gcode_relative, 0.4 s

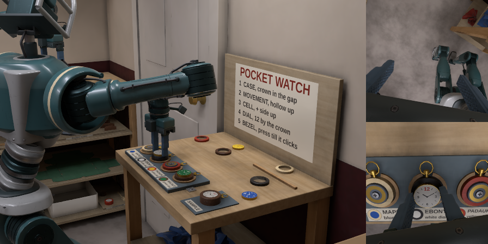R 369 -164 44, 0 0 -100, -10 -100 0, 43. L 264 322 289, 0 0 -100, 0 -100 0, 110. Base. Camera -551 -1231 564, 67 69 -29, 72 -70 -1

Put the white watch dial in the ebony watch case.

T1 G91 G1 X-0.1 Y0.1 Z-4.9 A0.0 B0.0 C0.0 S52.7
